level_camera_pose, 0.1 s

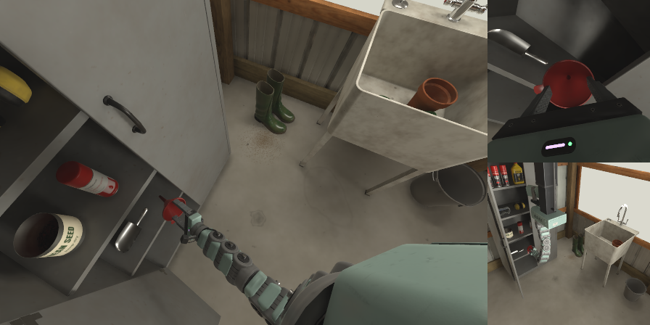R -301 910 127, -76 34 56, 16 -73 66, 83. Base. Camera 1436, 0 93 36, 100 0 0
R425728282424534556516427566083 B500500500

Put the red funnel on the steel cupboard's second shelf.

R414734285424537554514429569110
